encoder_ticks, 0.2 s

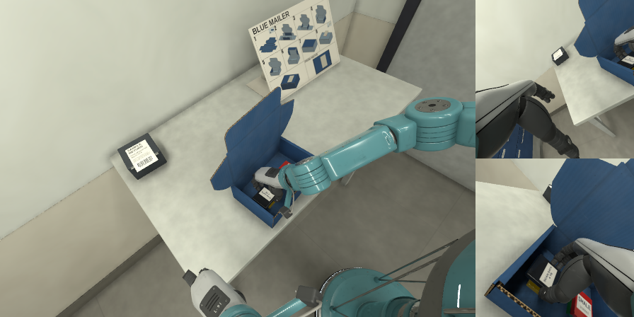R joints 68 -1 -85 66 27 -71 75, 558 54 39, 0 0 -100, 100 0 0, 48, tips 15 13 124, 21 76 125, 4 76 125. L joints 65 78 -60 131 54 -75 60, 438 328 202, 0 1 -100, -100 -10 0, 96, tips 15 12 123, 21 -105 125, 4 -106 126. Torso joints 360. Base. Camera 366 300 675, 45 -36 -82, -73 -68 -10
2823,2035,1086,2795,2360,1237,2896,48,15,13,124,21,76,125,4,76,125,2788,2930,1367,3536,2661,1194,2729,96,15,12,123,21,-105,125,4,-106,126,360,0,0,2048

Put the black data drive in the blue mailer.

2813,2032,1083,2779,2350,1253,2898,34,16,35,120,21,61,122,4,68,123,2788,2931,1367,3536,2661,1195,2729,96,15,12,123,21,-105,125,3,-106,126,359,0,0,2048
